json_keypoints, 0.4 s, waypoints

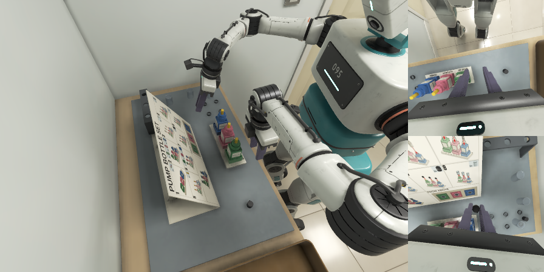R 552 -123 163, 27 0 -96, -2 -100 0, 21. L 350 106 162, -12 -3 -99, -20 98 -1, 42. Base. Camera 541 467 754, -1 -59 -81, -100 3 -1
{"right": {"points": [519.4, -122.7, 278.4, 552.0, -102.7, 162.9, 551.0, -143.4, 162.7]}, "left": {"points": [363.9, 109.3, 281.5, 343.4, 136.0, 162.2, 356.1, 75.3, 162.6]}, "base": [0.0, 0.0, 0.000]}

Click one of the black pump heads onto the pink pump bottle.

{"right": {"points": [434.3, -48.6, 304.8, 467.0, -39.2, 188.7, 461.8, -68.5, 188.7]}, "left": {"points": [372.1, 222.8, 239.0, 332.9, 220.0, 121.5, 384.2, 185.2, 121.5]}, "base": [0.0, -0.1, 0.000]}
